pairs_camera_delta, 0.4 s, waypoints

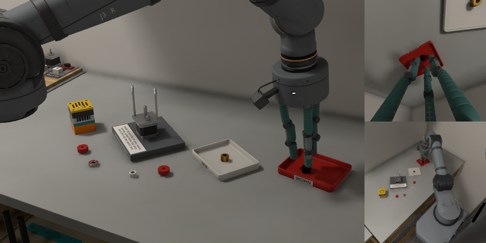R 248 65 934, 18 84 51, -88 -8 46, 30. Base. Camera 535, -3 -89 -46

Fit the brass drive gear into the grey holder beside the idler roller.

position x=-79 y=-16 z=+21 rotation rx=-8.8 ry=-41.9 rz=-19.0 | base forward=+0 left=+0 turn_left=+0.0
